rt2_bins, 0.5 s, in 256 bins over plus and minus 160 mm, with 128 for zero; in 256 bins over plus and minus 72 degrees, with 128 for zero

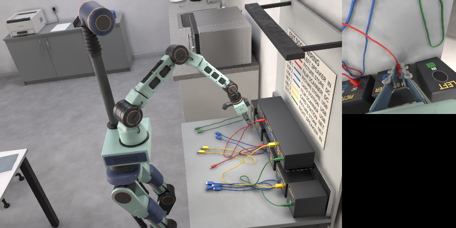R 648 219 56, 38 0 -92, 1 100 0, 11. Base. Camera 313 -1231 1160, -6 83 -55, 99 -2 -13

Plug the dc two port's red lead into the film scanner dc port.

0 139 128 126 128 128 128 254 128 128 128
